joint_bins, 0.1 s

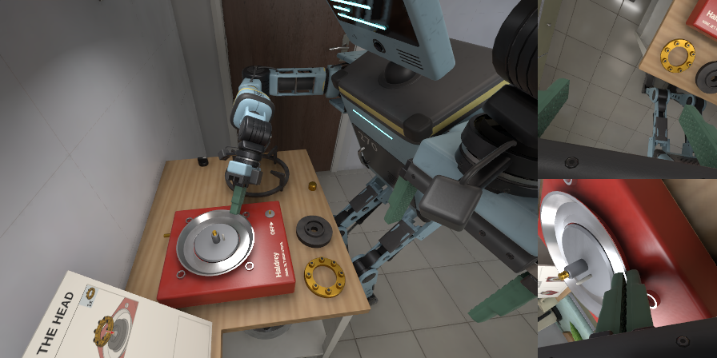R joints 121 23 -93 101 -114 52 -52, 578 44 932, 45 51 -74, -49 -55 -68, 2. L joints 20 128 32 97 130 -101 26, 413 396 1173, 0 0 -100, 0 -100 0, 110. Torso joints 362. Base. Camera 627 474 1415, -24 -71 -67, -94 33 -2

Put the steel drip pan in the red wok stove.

128 128 128 128 128 128 128 0 132 124 126 134 127 129 131 255 128 128 128 128
